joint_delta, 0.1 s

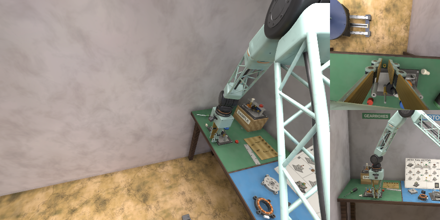R joints -21 47 106 0 27 -109, 740 270 856, -1 0 -100, 77 64 -1, 22. Torso joints 158. Camera 53 255 1598, 66 41 -63, 53 -85 0

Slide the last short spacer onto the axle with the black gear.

R500508501501491499500
